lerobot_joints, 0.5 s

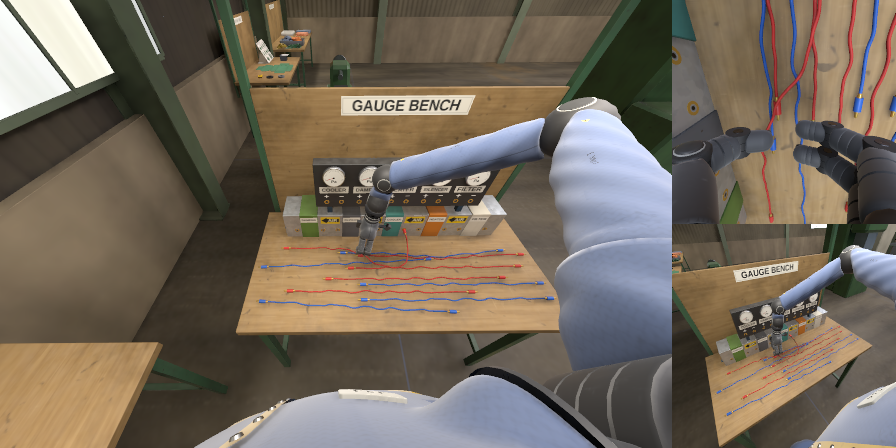R joints 93 40 -123 106 -52 -5 -13, 709 -209 99, 4 13 -99, -97 25 -1, 22, tips 0 -23 159, 15 22 160, -15 22 160. Torso joints 920. Base. Camera 137 -18 885, 67 -9 -74, -14 -99 0
{"j1.pos": 92.6, "j2.pos": 40.3, "j3.pos": -122.7, "j4.pos": 105.8, "j5.pos": -52.0, "j6.pos": -5.1, "j7.pos": -13.3, "grip.pos": 15, "thumb_x.pos": 0.0, "thumb_y.pos": -23.2, "thumb_z.pos": 158.5, "index_x.pos": 15.2, "index_y.pos": 21.5, "index_z.pos": 159.8, "middle_x.pos": -15.2, "middle_y.pos": 21.7, "middle_z.pos": 159.9, "t1.pos": 919.8, "forward.pos": 0.0, "left.pos": 0.0, "turn_left.pos": 0.0}

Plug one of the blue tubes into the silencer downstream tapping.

{"j1.pos": 88.8, "j2.pos": 33.7, "j3.pos": -123.1, "j4.pos": 99.5, "j5.pos": -49.4, "j6.pos": -4.9, "j7.pos": -15.8, "grip.pos": 15, "thumb_x.pos": 0.0, "thumb_y.pos": -23.1, "thumb_z.pos": 158.5, "index_x.pos": 15.2, "index_y.pos": 21.4, "index_z.pos": 159.8, "middle_x.pos": -15.2, "middle_y.pos": 21.4, "middle_z.pos": 159.8, "t1.pos": 918.8, "forward.pos": 0.0, "left.pos": 0.0, "turn_left.pos": 0.0}
